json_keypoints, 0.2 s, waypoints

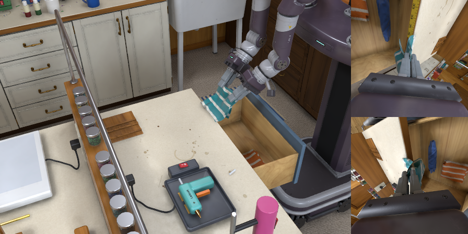R 480 -59 872, 70 15 -70, -70 -1 -71, 10. L 482 31 867, 70 -17 -69, 70 1 71, 6. Base. Camera 1083 1066 1780, -25 -72 -64, -93 37 -4
{"right": {"points": [395.4, -77.1, 955.8, 490.2, -58.7, 883.0, 469.2, -59.0, 861.7]}, "left": {"points": [398.2, 51.9, 950.4, 491.6, 31.5, 876.6, 473.1, 31.4, 857.9]}, "base": [0.0, 0.0, 0.000]}

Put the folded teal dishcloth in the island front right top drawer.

{"right": {"points": [392.6, -76.7, 961.1, 482.4, -59.2, 882.3, 461.8, -59.6, 863.5]}, "left": {"points": [395.8, 51.5, 955.7, 482.9, 30.9, 875.1, 466.7, 30.8, 860.5]}, "base": [-0.2, 0.0, 0.000]}
